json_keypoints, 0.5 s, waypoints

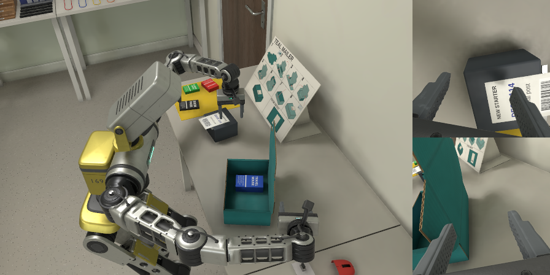R 593 -173 179, -1 93 -37, 100 1 0, 66. L 368 346 112, 0 0 -100, -99 -11 0, 75. Base. Camera 460 -965 1187, -11 73 -67, 99 10 -6
{"right": {"points": [594.3, -284.5, 223.5, 549.8, -173.9, 178.6, 635.5, -172.6, 178.7]}, "left": {"points": [367.4, 346.2, 232.1, 320.4, 340.5, 112.0, 415.2, 351.0, 112.2]}, "base": [0.0, 0.0, 0.000]}

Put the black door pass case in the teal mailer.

{"right": {"points": [594.2, -284.4, 223.7, 549.7, -173.7, 178.7, 635.4, -172.5, 178.8]}, "left": {"points": [316.3, 428.8, 231.4, 279.2, 399.1, 111.3, 352.9, 459.6, 111.5]}, "base": [-0.1, 0.0, 0.000]}
